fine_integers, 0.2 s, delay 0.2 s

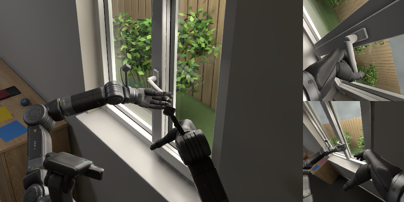R 316 -61 1516, -15 75 -64, 97 24 4, 96, tips 15 -12 123, 21 106 124, 4 106 125, -13 107 122, -28 104 102. L 593 259 1376, 64 -77 -8, -63 -58 52, 29, tips 31 -17 125, 21 -61 125, 4 -61 125, -12 -62 122, -27 -64 110. Camera -321 -817 2286, 51 66 -55, 79 -61 -1
31561,-6128,151646,-14526,-18841,-7269,9600,1493,-1201,12307,2112,10563,12425,394,10632,12533,-1255,10667,12163,-2815,10435,10223,59279,25920,137647,17951,-2941,12729,2895,3080,-1692,12543,2096,-6063,12532,407,-6111,12514,-1250,-6174,12183,-2719,-6388,10951

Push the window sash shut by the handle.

31807,-6163,151636,-14527,-18855,-7240,9600,1492,-1200,12307,2112,10562,12425,393,10631,12533,-1256,10666,12164,-2815,10434,10224,59125,30354,132110,20838,-4700,12642,1025,680,-4781,11864,2112,-6141,12524,410,-6087,12566,-1253,-6204,12192,-2711,-6394,10949
